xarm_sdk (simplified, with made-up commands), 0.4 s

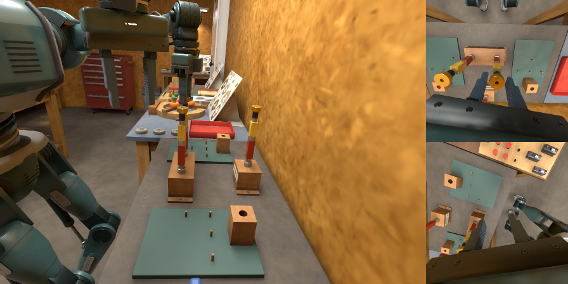R 402 -229 1118, 0 1 -100, -86 -51 -1, 46. L 472 42 1061, 0 0 -100, 21 98 0, 36. Base. Camera 507 -587 1203, 8 91 -40, 100 -6 7
right.set_servo_cartesian([402.5, -228.8, 1117.7, -179.5, 0.4, -59.2])
right.set_gripper_position(352)
left.set_servo_cartesian([472.4, 42.1, 1061.3, -179.9, -0.2, 167.8])
left.set_gripper_position(275)
base.move(0.0, 0.0, 0.0)

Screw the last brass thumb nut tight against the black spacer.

right.set_servo_cartesian([402.0, -229.0, 1117.6, -179.5, 0.4, -59.1])
left.set_servo_cartesian([471.9, 42.3, 1061.3, -180.0, 0.0, 219.6])
